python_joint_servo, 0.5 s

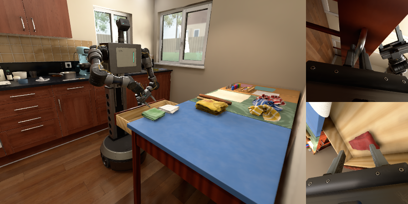R joints 66 26 -100 109 -28 -28 -11, 468 18 850, 25 64 -73, -25 -68 -69, 62. L joints 8 23 -102 93 70 -2 -66, 331 42 757, 87 -48 -10, 11 -1 99, 12. Torso joints 768. Base. Camera 1320 -784 1266, -68 65 -33, 69 73 2
right.servo_j([1.160, 0.455, -1.749, 1.902, -0.488, -0.489, -0.196])
right.gripper.move(0.062)
left.servo_j([0.143, 0.405, -1.784, 1.620, 1.230, -0.030, -1.153])
left.gripper.move(0.012)
torso.move(0.768)
base.move(0.000, 0.000, 0.000)

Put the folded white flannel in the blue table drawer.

right.servo_j([1.100, 0.464, -1.709, 2.006, -0.402, -0.817, -0.033])
left.servo_j([0.145, 0.405, -1.786, 1.625, 1.229, -0.038, -1.171])
left.gripper.move(0.000)
torso.move(0.769)
